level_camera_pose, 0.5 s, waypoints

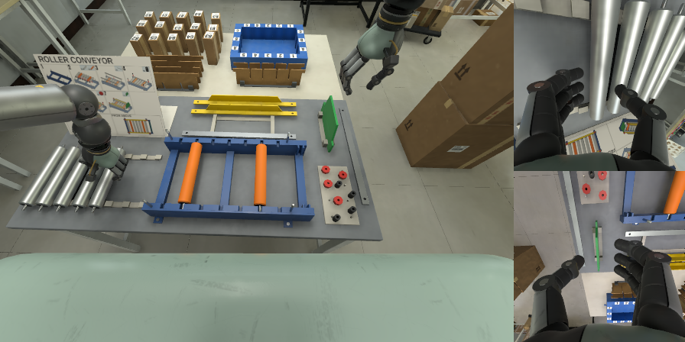R 283 363 485, 0 100 1, -100 0 0, 45, tips 0 -32 145, 23 31 146, 0 31 146, -23 31 146. L -521 605 351, -43 90 1, -90 -44 3, 47, tips 0 33 145, 23 -32 147, 0 -32 147, -23 -32 147. Base. Head 0 60. Camera 681, 0 87 50, 100 0 0
R571591371500600501400500500045t500500500i500500500m500500500r500500500 L370651338457590501410456503047t500500500i500500500m500500500r500500500 B500500500 E500500

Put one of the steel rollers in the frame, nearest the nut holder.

R571591371500600500400500500045 L365661338459591501409459503048t500501500
